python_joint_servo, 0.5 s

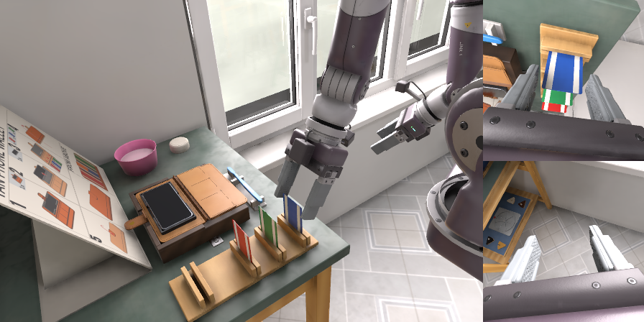R joints 9 45 39 105 147 52 -8, 462 -158 -10, 62 33 -71, 48 -88 1, 69. L joints -12 7 54 105 123 -35 -25, 333 241 86, 0 49 -87, -100 0 0, 66. Torso joints 706. Base. Camera -34 528 499, 74 -38 -56, -53 -84 -12
right.servo_j([0.162, 0.787, 0.686, 1.829, 2.574, 0.910, -0.140])
right.gripper.move(0.069)
left.servo_j([-0.212, 0.127, 0.937, 1.824, 2.152, -0.617, -0.438])
left.gripper.move(0.066)
torso.move(0.706)
base.move(0.000, 0.000, 0.000)

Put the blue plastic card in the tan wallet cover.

right.gripper.move(0.070)
left.servo_j([-0.208, 0.129, 0.946, 1.821, 2.137, -0.610, -0.429])
left.gripper.move(0.064)
